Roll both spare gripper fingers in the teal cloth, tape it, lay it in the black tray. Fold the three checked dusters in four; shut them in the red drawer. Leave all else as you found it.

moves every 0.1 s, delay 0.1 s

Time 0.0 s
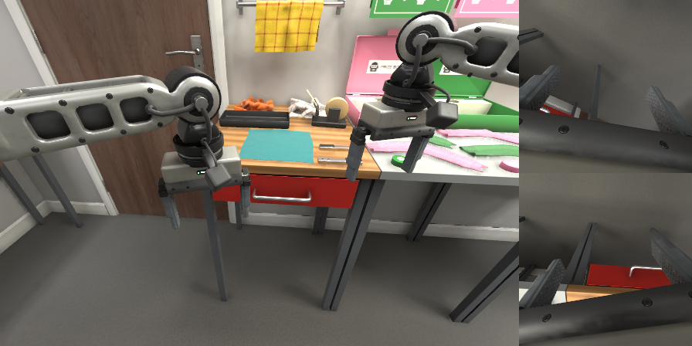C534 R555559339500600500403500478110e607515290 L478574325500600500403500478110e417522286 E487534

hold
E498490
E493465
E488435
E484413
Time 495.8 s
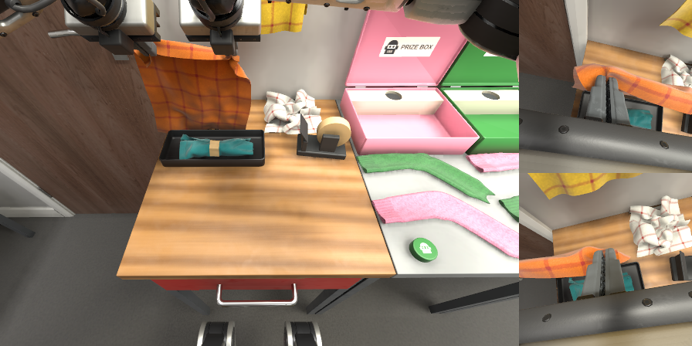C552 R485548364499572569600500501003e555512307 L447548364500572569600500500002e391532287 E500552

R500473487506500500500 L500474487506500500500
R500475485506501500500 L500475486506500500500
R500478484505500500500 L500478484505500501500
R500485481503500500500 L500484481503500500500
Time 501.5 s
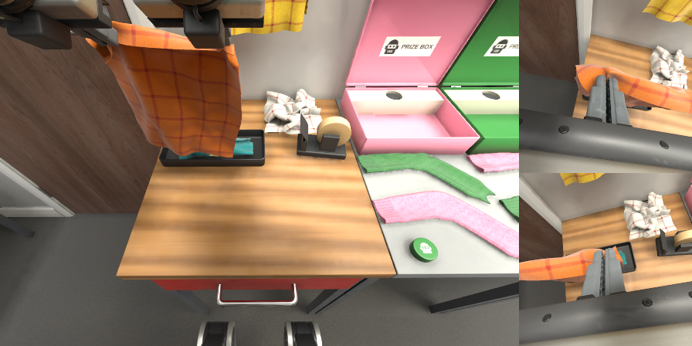C552 R486533333500571571600500501003e558498303 L448533333500571571600500500002e384523279 E500552

R504504472488500500500e502491496 L504504472488499500500e502489501
R503504472488500500500e501491496 L503505472488500500500e500485496
R502505473488500500500e500489495 L501505473488500500500e498485494
R501506474488500499500e499494497 L501506474488500500500e498487494
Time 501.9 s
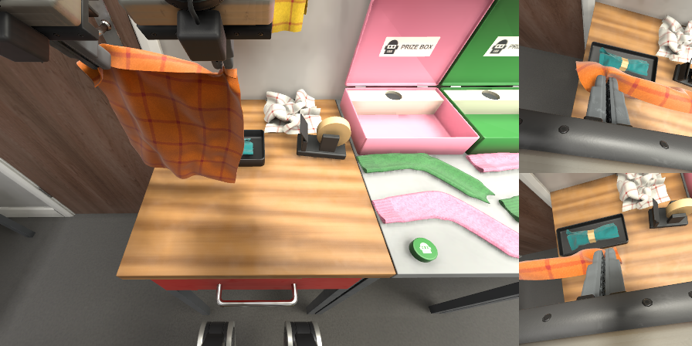C552 R488535322500581559600500501003e559495301 L449535322499581559600501500002e384519279 E500552

R501507475488500500500 L501506475488500500500e499488495
R500506475489500500500 L500506476488500500500e498489494
R500507476489500500500 L500507476488500500500e498494496
R499508477488500500500e499499500 L500508477489500499500e500497497
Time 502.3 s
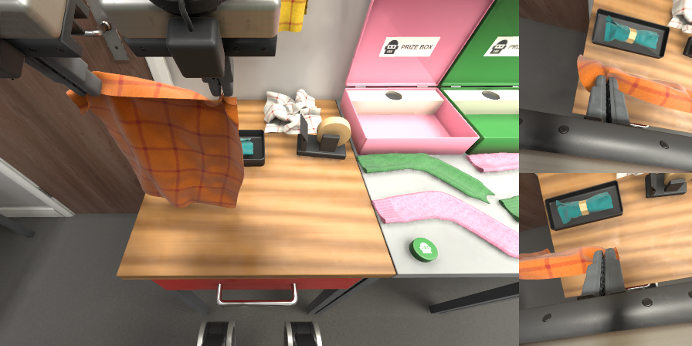C552 R488537311500590544600500501003e559494301 L449537311499590544600501500002e383514276 E500552

R500509482489500500500e500494497 L501508482490500500500
R501509485491501500500 L500509485491500500500
R501509488492500500500 L500510488491500500500
R500510491492500500500 L500511491492500500500
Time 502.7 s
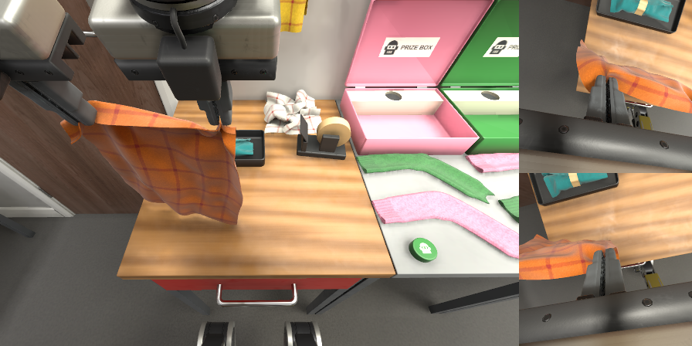C552 R488541302500595530600500500003e559493301 L449541302500595530600500500002e383514276 E500552

R499511496494500500500 L500511496494500500500
R500512500496500500500 L500511500496500500500
R500512503 L500511503
R500511505498500500500 L500511504498500500500
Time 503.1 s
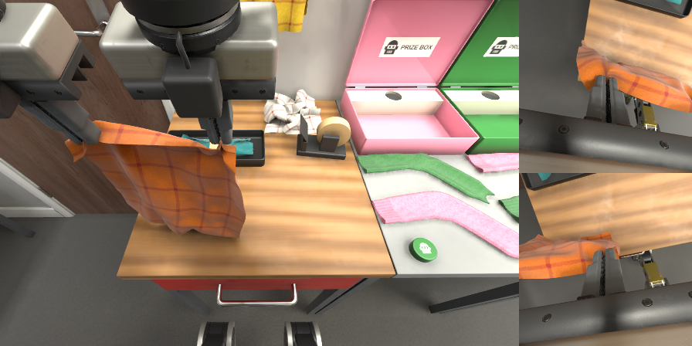C552 R488546300500598521600500500003e559497303 L449546300500598521600500500002e383516276 E500552

R500510506 L500511506
R500511507499500500500 L500511508499500500500
R500511509499500500500 L500511509
R500510509 L500511509
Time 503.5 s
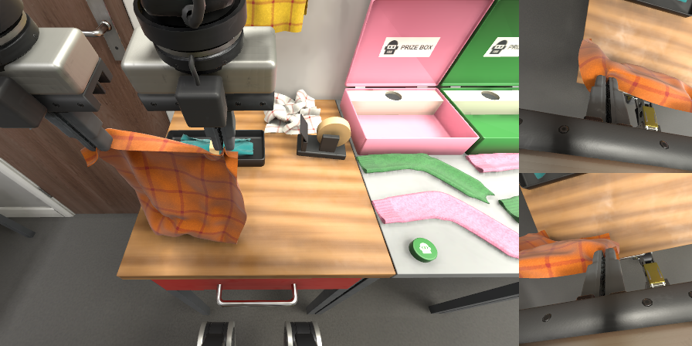C552 R488551303500598519600500501003e559500304 L449551303500598519600500500002e383518277 E500552

R500511509 L500511509499500500500
R500512510499500500500 L500511510
R500512512 L500512512
R500514514 L500513514
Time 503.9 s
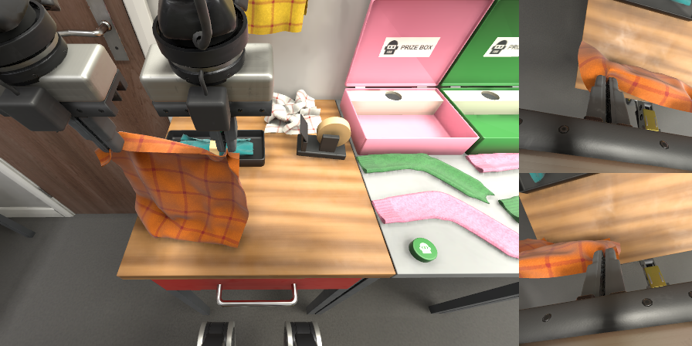C552 R488556307500598517600500500003e560504305 L449556307499598518600500500002e383522278 E500552

R500515515 L500514514
R500515515 L500515515
R500514515 L499515515
R500514515 L500515515
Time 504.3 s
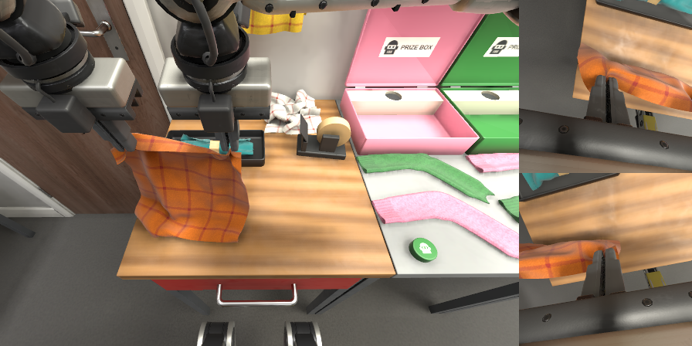C552 R488562313500598517600500500003e560508306 L449562313499598518600501500002e384524279 E500552

R500514516 L500514515
R500513515 L500513516
R500513515 L500512516
R500513515 L500512515
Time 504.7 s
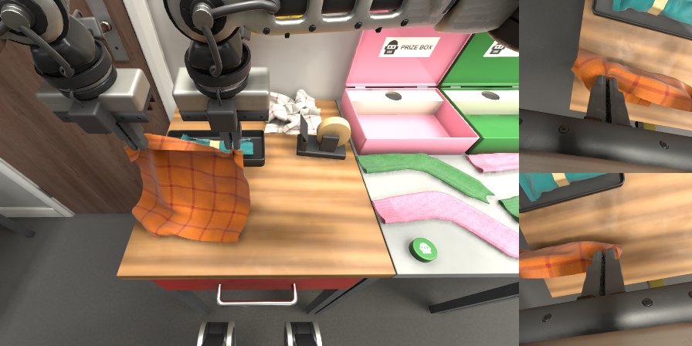C552 R488568320500598517600500500003e560511307 L449568320499598518600500500002e385527281 E500552

R500512515 L500512515
R500512515 L500512515
R500512515 L500513515
R500512514 L499512514e504501504
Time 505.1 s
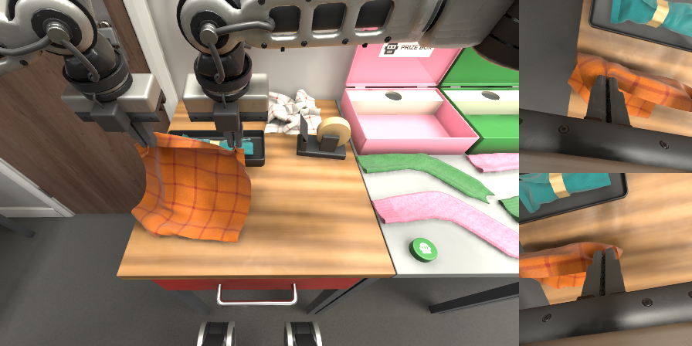C552 R488573326500599517600500500003e559515308 L449573326499598518600500500002e387529283 E500552

R500507509 L499507508
R500502503
L500500500
hold
